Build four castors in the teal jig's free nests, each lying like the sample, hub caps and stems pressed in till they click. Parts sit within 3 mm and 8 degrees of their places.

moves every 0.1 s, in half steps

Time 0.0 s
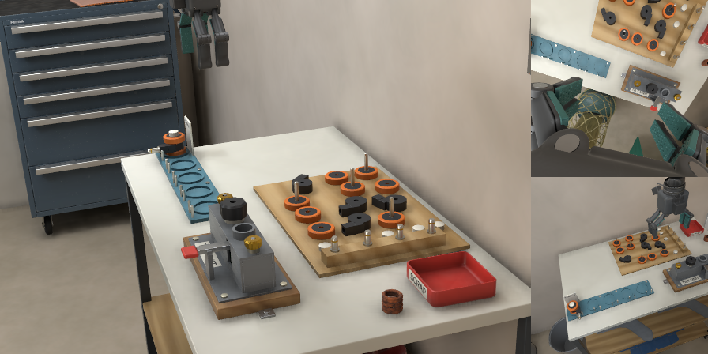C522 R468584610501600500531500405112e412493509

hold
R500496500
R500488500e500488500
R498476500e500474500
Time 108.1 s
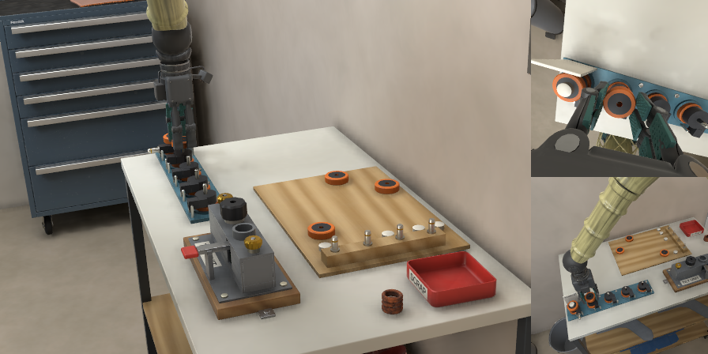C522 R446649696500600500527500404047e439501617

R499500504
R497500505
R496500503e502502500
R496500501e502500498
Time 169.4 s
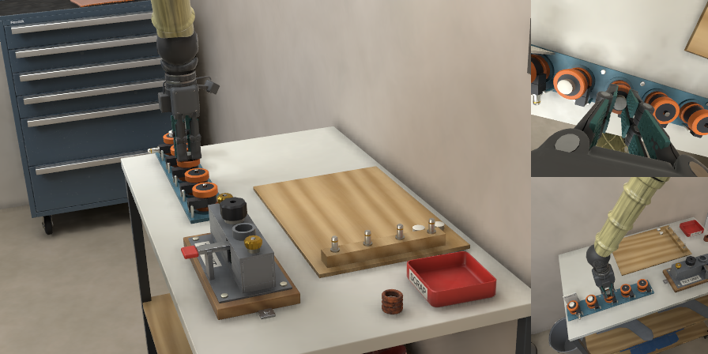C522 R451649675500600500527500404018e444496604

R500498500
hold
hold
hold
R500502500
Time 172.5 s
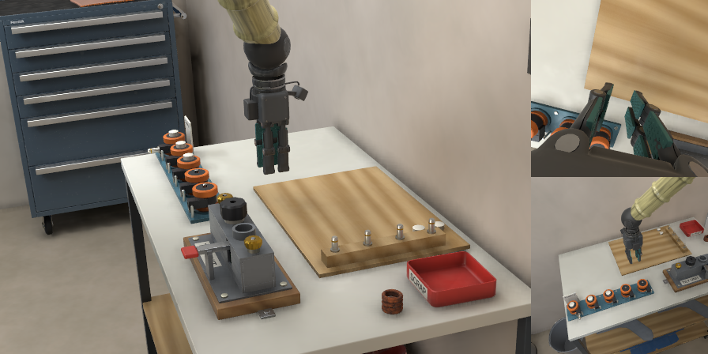C522 R498645640500600500527500404032e458503566

R584504439
R582504440
R583502442
R585500441e510534455
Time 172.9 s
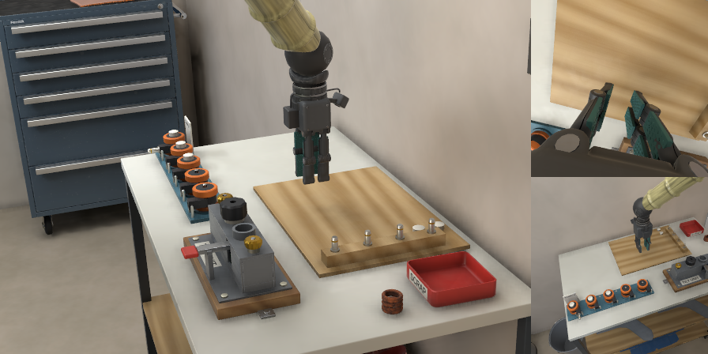C522 R516646627500600500527500404032e461510556

R582502440e510538457
R582504440
R582504440
R582502440
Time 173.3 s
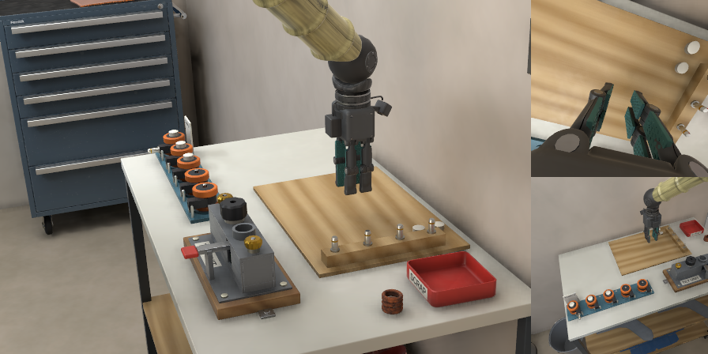C522 R535646613499600500527500404032e463519548

R582502440e508546476
R583502442
R581504442
R566504453
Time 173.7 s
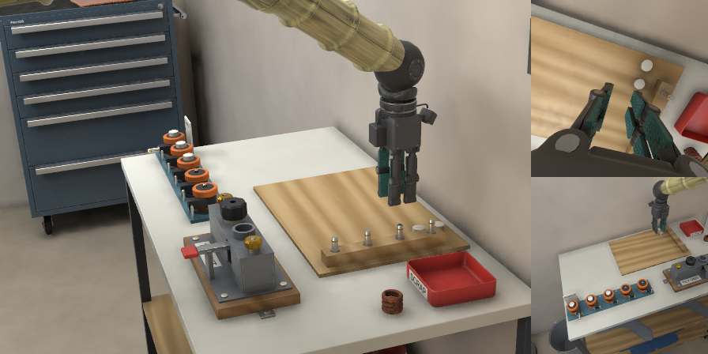C522 R553647600499600500527501404032e464529544

R552504464
R534510477
R518520486
R507516495
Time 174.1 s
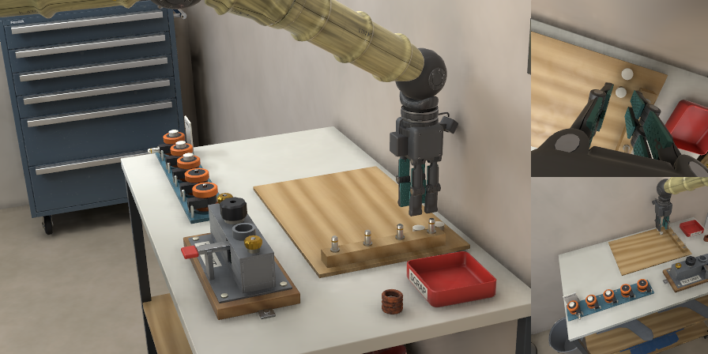C522 R559650595500600500527500404032e465536546

R502508500
R500502500
hold
R498500500
hold
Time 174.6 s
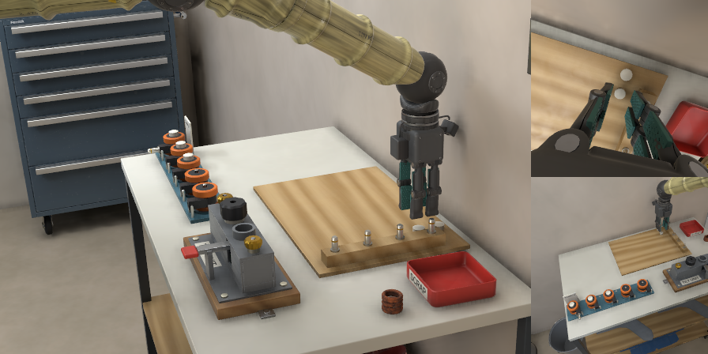C522 R559651595500600500527500404032e465537546

hold
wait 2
R500516500
R502532500
R502538500
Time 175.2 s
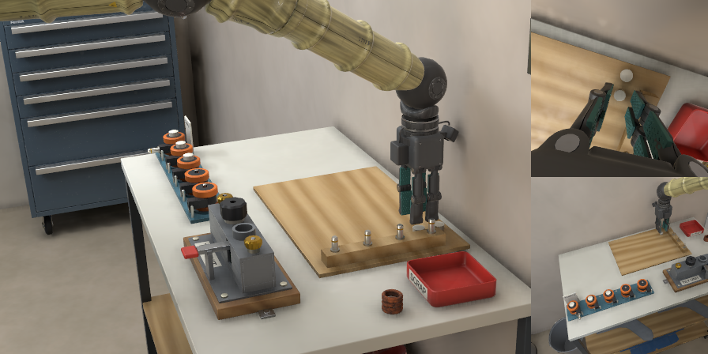C522 R560654595500600500527500404032e465540547

R500532502
R498522502
R498512502
R498506500
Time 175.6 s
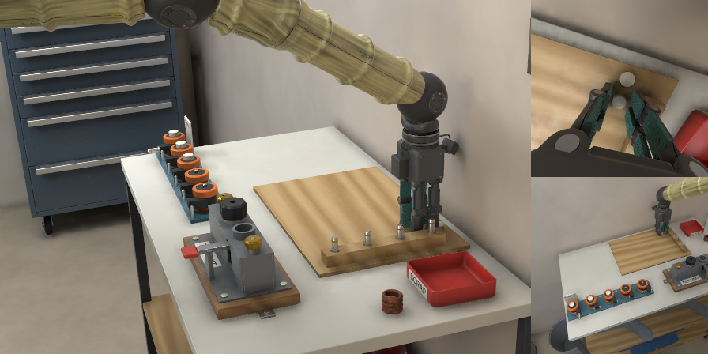C522 R560660595500600500527500404032e466544549

hold
hold
R500498500500500500468
hold
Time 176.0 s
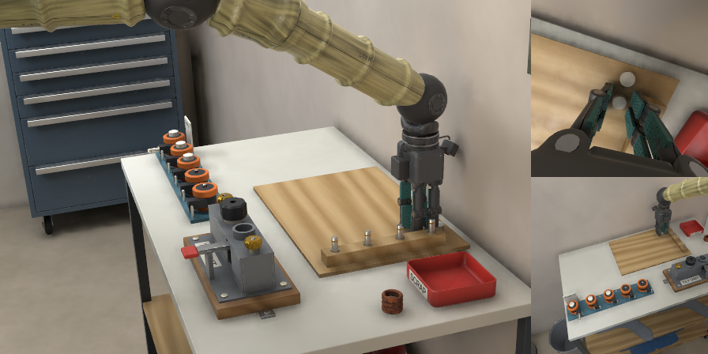C522 R560660595500600500527500404032e466544549

hold
hold
hold
hold
R496482503e500490490
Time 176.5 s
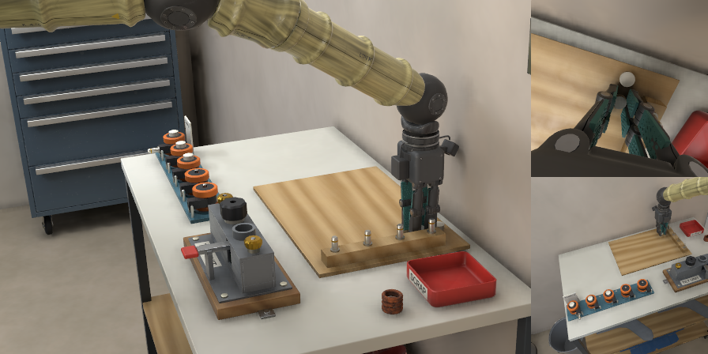C522 R560660595500600500527500404018e466544549

R495464505
R484462511
R471472518
R453482529
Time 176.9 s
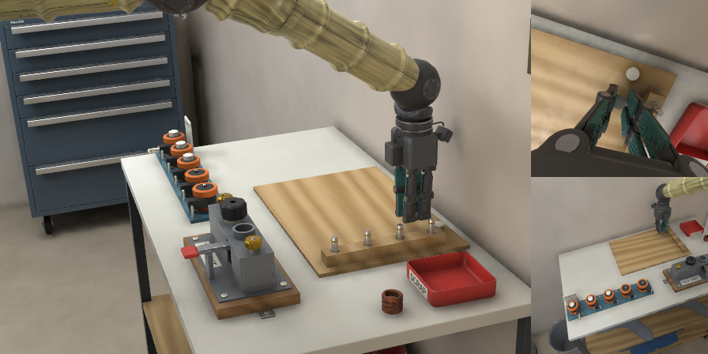C522 R556654597500600500527500404018e465537546

R438486540
R424486549e495448495
R415484555e493448497
R413482557
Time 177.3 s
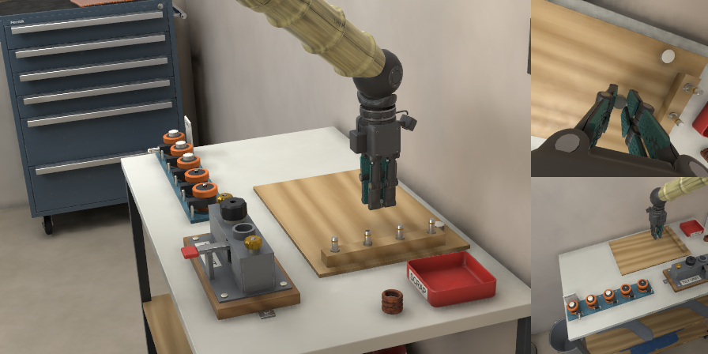C522 R541651608501600500527500404018e464525545

R413484555
R413484557
R413486557e490456524
R415484557e488456525
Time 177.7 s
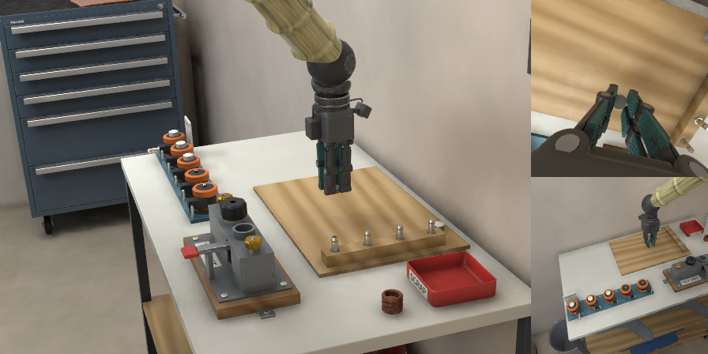C522 R522648620501600500527500404018e462513550

R413484555e487456531
R413484555e486458535
R413484555e487462539
R415484557e484460544
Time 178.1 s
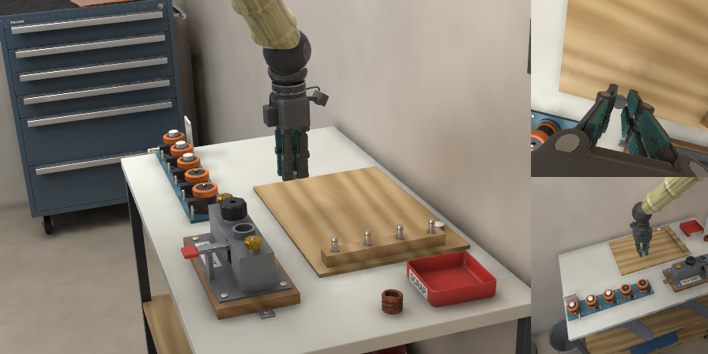C522 R503644632501600500527500404018e459504558

R415484557e483462548
R415484557e483466548
R415484555e481466548
R413486555e477468553
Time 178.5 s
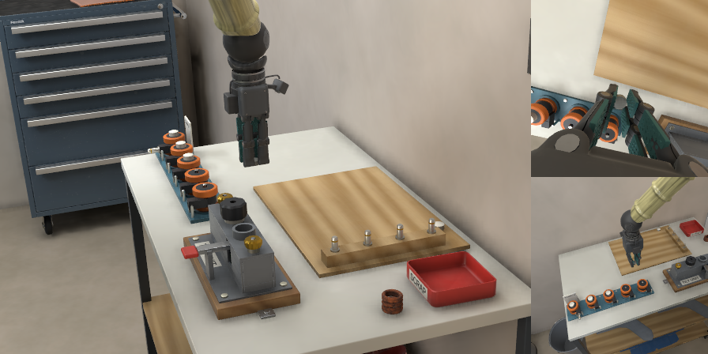C522 R484641644501600500527500404018e455495569

R415486555e476468555
R428486548e478474547
R438490540
R456504527
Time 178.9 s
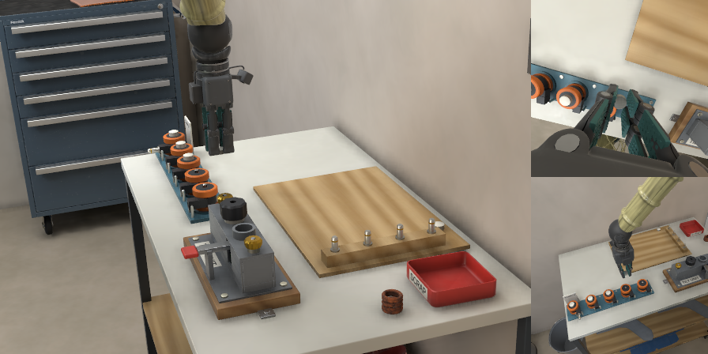C522 R468639655501600500527500404018e450489581

R471516518
R485520509
R496514503
R500508500
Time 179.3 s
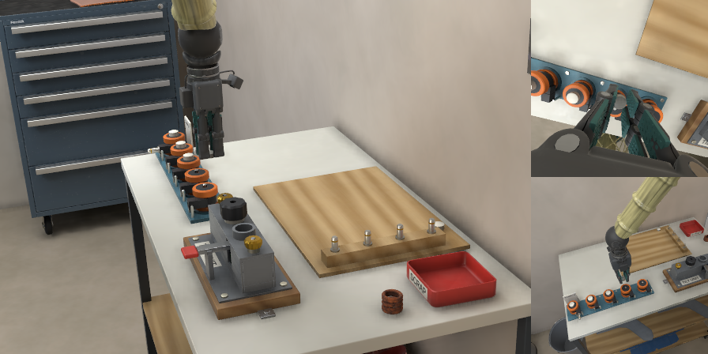C522 R464642657500600500527500404018e449490585

R500504500
hold
hold
R500500500
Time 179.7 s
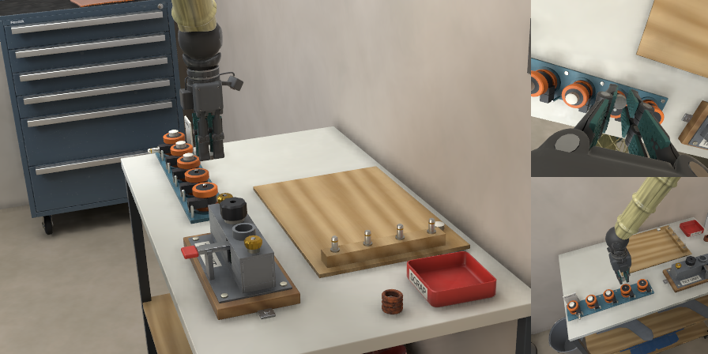C522 R464643657500600500527500404018e449491585

hold
hold
R485502497
R470506491
R466508490e492490510
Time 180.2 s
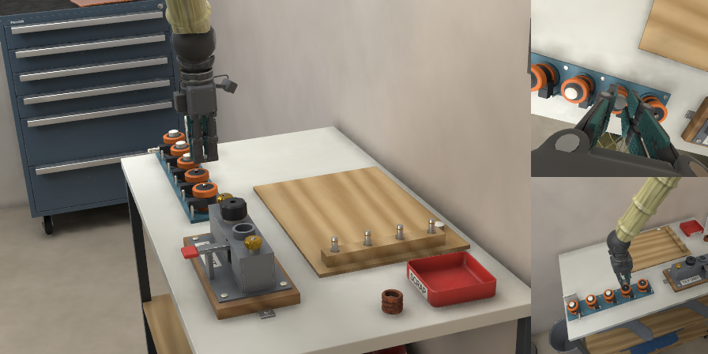C522 R460644656500600500527500404018e448489587

R470506493
R481510495
R494512499
R498514500
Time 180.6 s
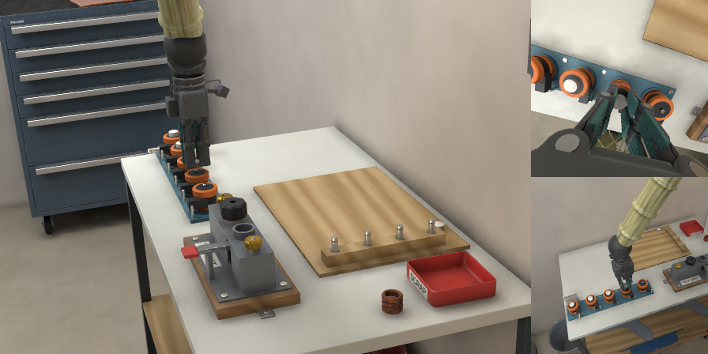C522 R457646655500600500527500404018e447489589

R498512500
R500512500
R500514500
hold
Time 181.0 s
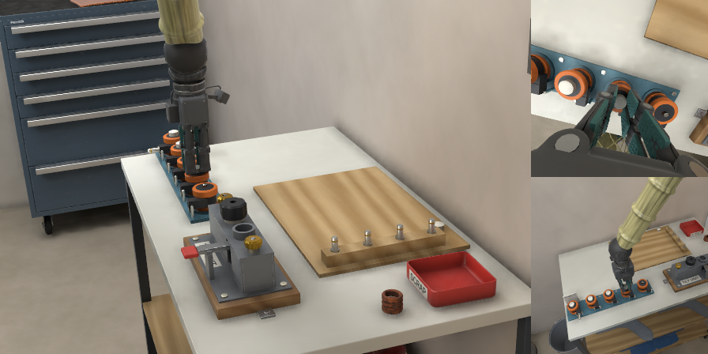C522 R456649655500600500527500404018e447491591

hold
R500502500
hold
R500502500
R500508500
R500514500
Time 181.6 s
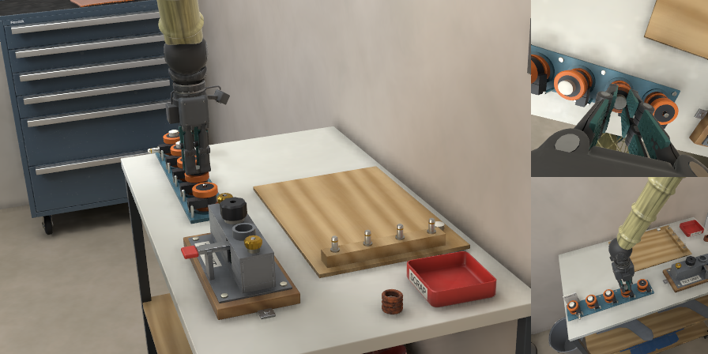C522 R456649655500600500527500404018e447491591

R500520500
R500524500
R500526500
R500528500
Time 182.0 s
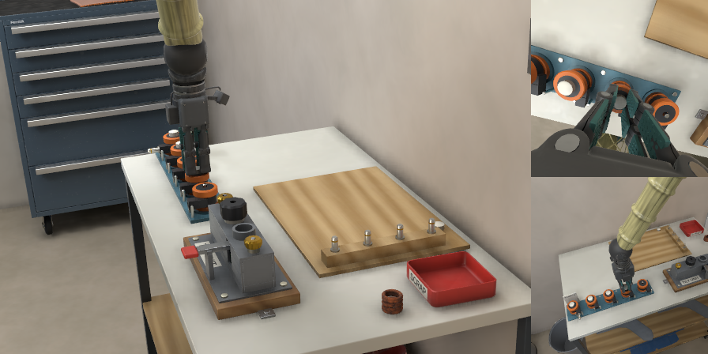C522 R456649655500600500527500404018e447491591

hold
hold
hold
hold
hold
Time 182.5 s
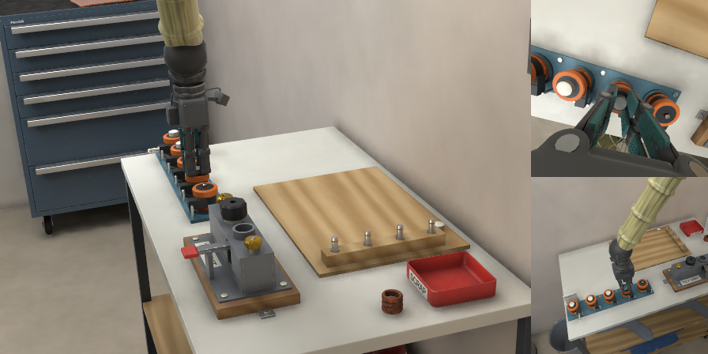C522 R456650655500600500527500404018e447492592

R500512500e506508497
R500500500
R500494500
hold
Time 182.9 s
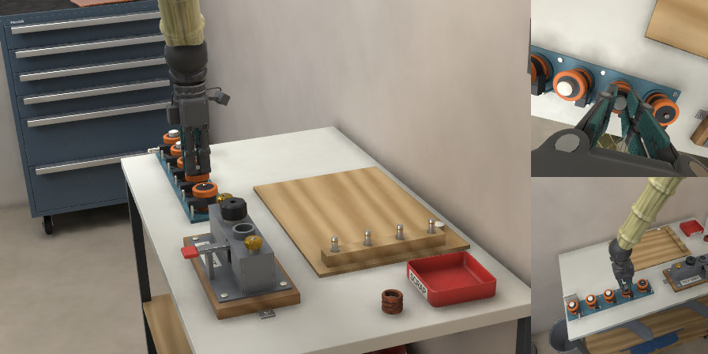C522 R457649655500600500527500404018e448492590

R498494500
hold
R500498500
hold
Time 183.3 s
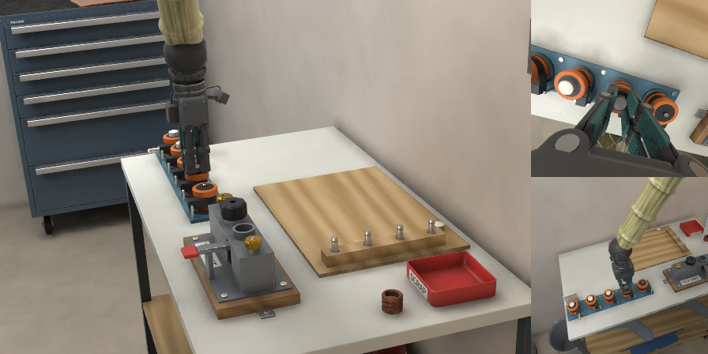C522 R456649655500600500527500404018e448491590

R500498500
hold
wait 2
R500504500
R500506500
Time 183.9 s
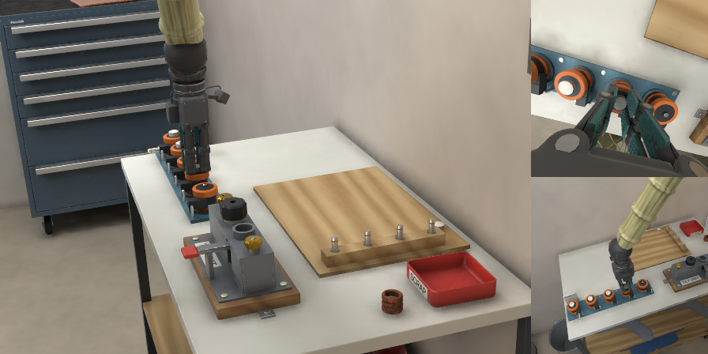C522 R456649655500600500527500404018e448491591

hold
hold
hold
R500500500500502500513
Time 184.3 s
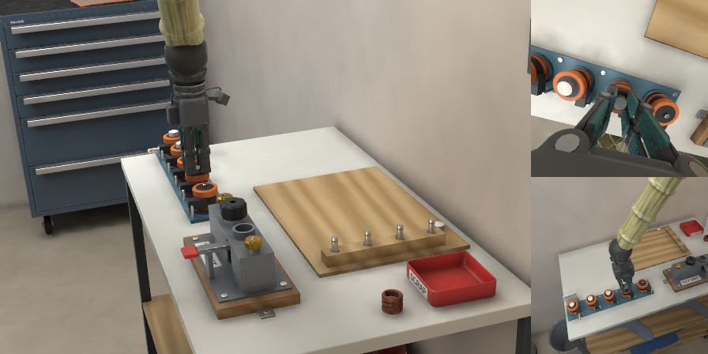C522 R456649655500600500527500404018e448492591

hold
hold
R498500500
hold
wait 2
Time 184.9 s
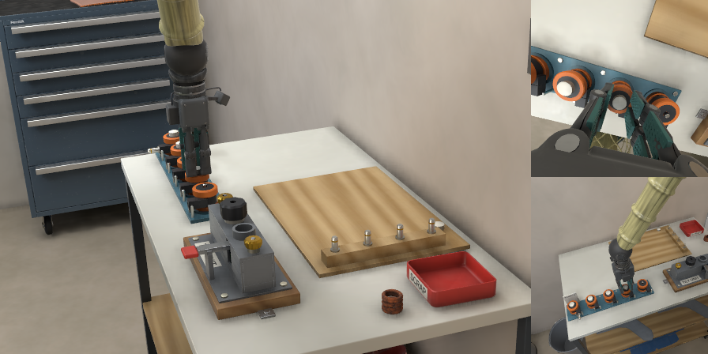C522 R456650655500600500526500404031e448492591

R502482500
R504466497500498500504
R515468491
R528482485
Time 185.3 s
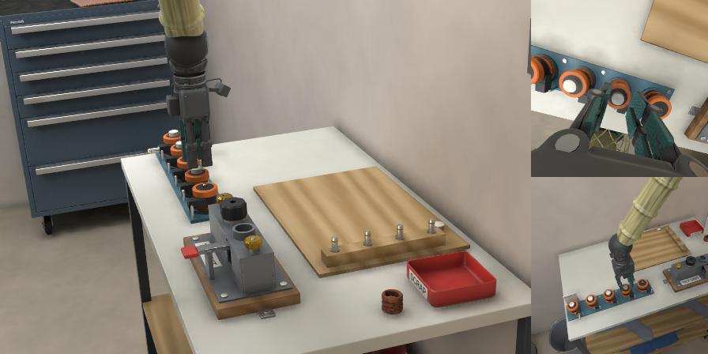C522 R458644654500600500527500404035e447488587

R546494475e520512454
R565502467
R578504459
R587504453
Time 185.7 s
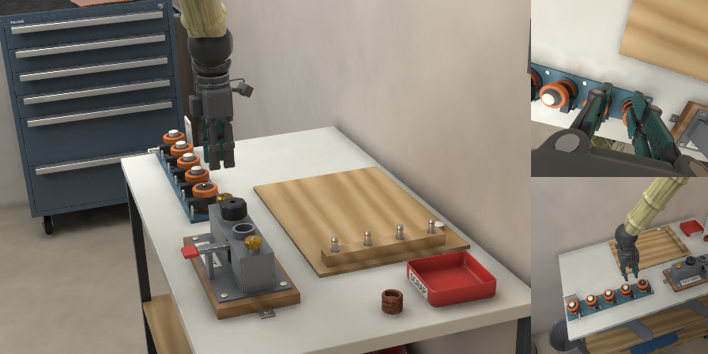C522 R471644648500600500527500404035e452492576

R588504451e526532434
R589504453e525534436
R591504452e520532443
R590504450e517532450
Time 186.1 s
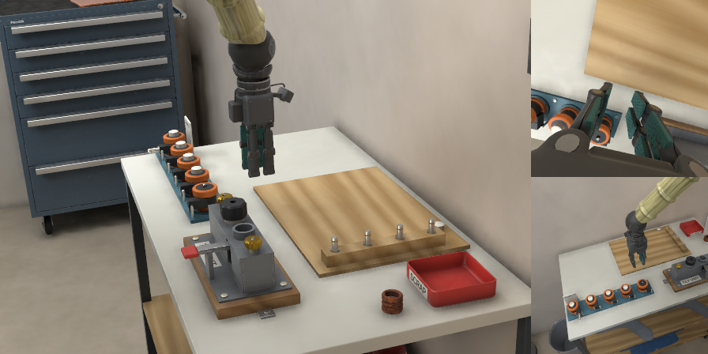C522 R491645637499600500527500404035e457499563

R591502452e515534452
R589502453e514536457
R591504452
R591504452
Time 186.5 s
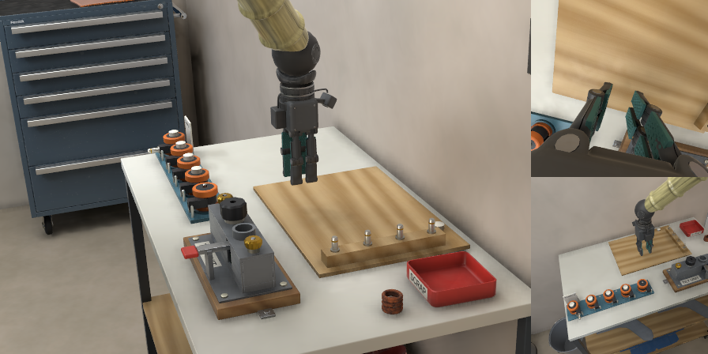C522 R511645626499600500527500404035e460508553

R589504455
R589504453e511544473
R589504453e510546476
R591504452e509548484
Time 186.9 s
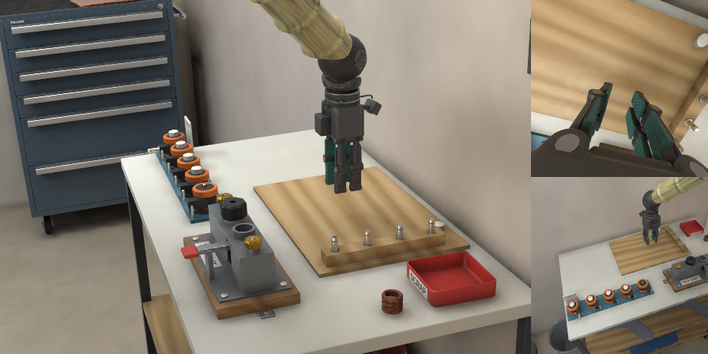C522 R530646615499600500527500404035e463517547

R591504452e508550488
R589502455
R587502453
R585502455
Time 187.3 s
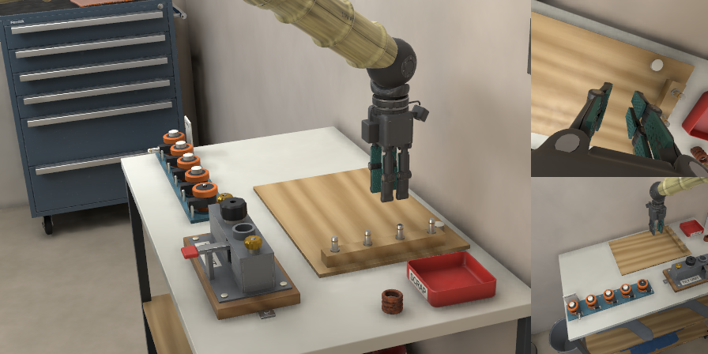C522 R550647604499600500527501404035e465529546

R574504462
R560506470
R537512483
R519518492
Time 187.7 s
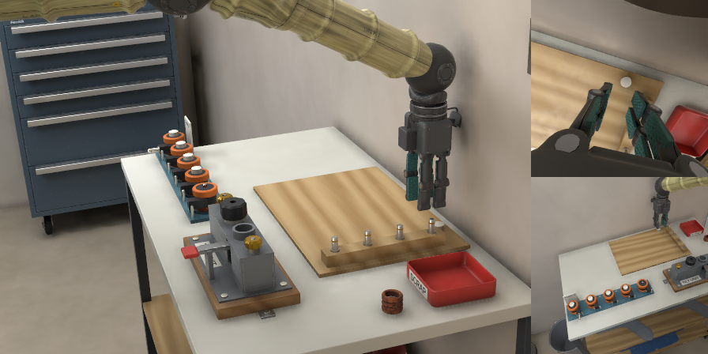C522 R564648597499600501527501404035e466540550

R507516497
R502508502
R500502502
hold
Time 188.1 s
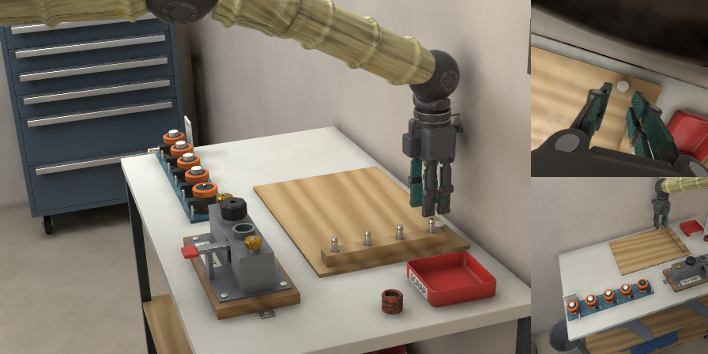C522 R565651597500600500527500404035e466543551

R498500500
hold
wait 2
R502516500
R504532499
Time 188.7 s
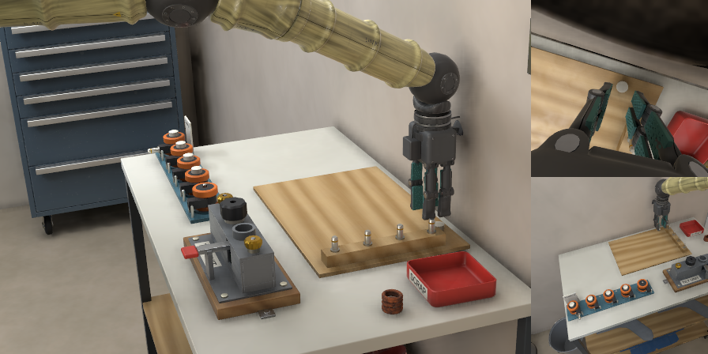C522 R565653596500600500527500404035e466544552

R500538502
R500530502
R498522500
R500512500
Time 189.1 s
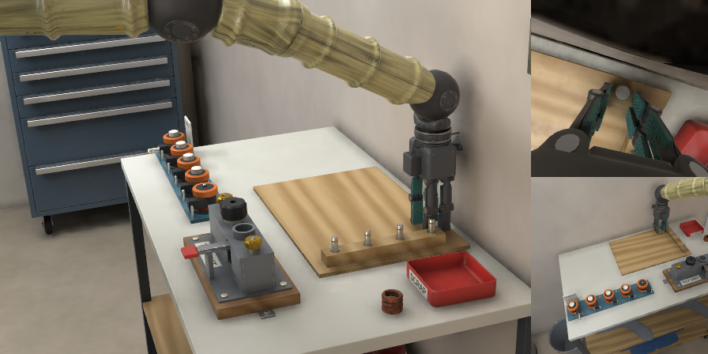C522 R565660597500600500527500404035e466550554

R500506500
hold
hold
R498498500500502500465
